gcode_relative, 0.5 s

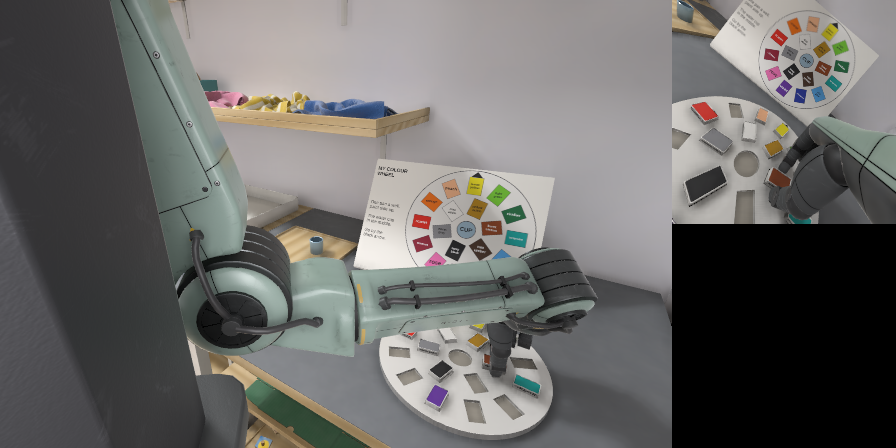R 214 -486 31, 0 0 -100, 86 -50 0, 12, tips 19 34 149, 21 76 150, 8 53 76, -13 51 67. Base. Camera -204 -163 484, 91 -10 -40, -11 -99 0

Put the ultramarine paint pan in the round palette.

G91 G1 X14.2 Y13.2 Z25.5 A0.0 B0.0 C0.0 S18.3
M100 (thumb) -0.1 -4.6 0.0
M100 (index) -1.0 5.8 0.0
M100 (middle) 0.0 -1.6 8.7
M100 (ring) 0.0 -3.1 9.6
